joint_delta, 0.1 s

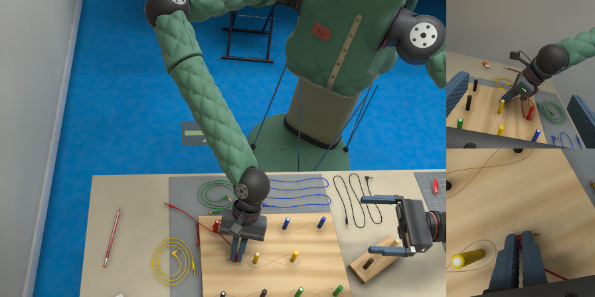R joints 107 14 -118 88 -97 49 57, 910 105 40, 43 18 -88, 38 -92 0, 6. L joints 49 73 -42 111 -36 31 -56, 770 344 252, 50 -86 -7, -86 -51 6, 110. Torso joints 503. Camera 1390 244 1122, -55 -26 -79, -53 85 9

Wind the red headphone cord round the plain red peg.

R500500500501498498502495
